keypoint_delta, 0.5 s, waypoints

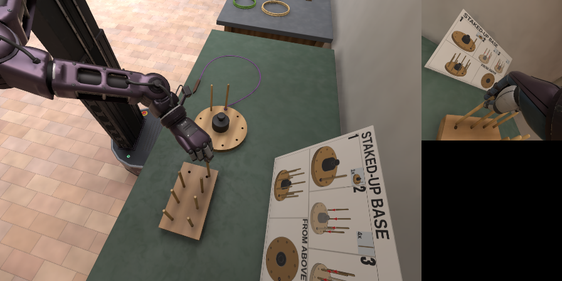R -8 451 227, 24 95 -22, 69 -33 -65, 1, tips 13 33 105, 20 45 106, 5 47 105, -8 34 52, -18 33 48. Base. Camera 628, 1 86 52, 100 -1 0

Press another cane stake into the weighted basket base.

R489478593501500512499505522t501505499i500500499m500498499r500501499l500501499 B500500500
